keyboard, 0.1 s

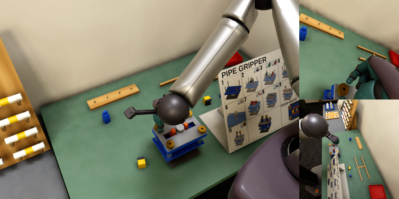R 32 671 514, 0 100 0, -8 0 100, 16, tips 15 25 124, 15 69 125, 7 44 74, -10 41 66, -21 39 59. Camera 807, 0 73 68, 100 0 0

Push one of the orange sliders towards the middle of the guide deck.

> d10 s4 q6 x7 thumb 0 3 0 index 1 -3 0
